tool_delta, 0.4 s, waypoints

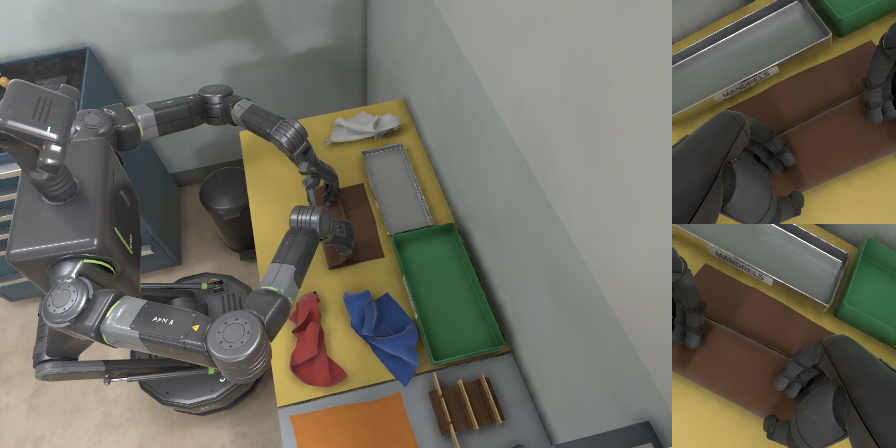R -75 994 554, -35 92 18, 93 31 22, 26, tips 15 26 124, 21 67 125, 4 67 125, -12 68 122, -28 70 109. L -103 993 672, -23 92 -32, -93 -30 -22, 26, tips 15 -26 124, 21 -67 125, 4 -67 125, -13 -68 122, -28 -69 110. Base. Camera 1037, -5 86 52, 100 6 0

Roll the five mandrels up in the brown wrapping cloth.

R500507499500500500501t500500500i500500500m499503501r500500500l500500500 L500493499499501499502t500500500i500500500m500498501r500500500l500500500 B500500500
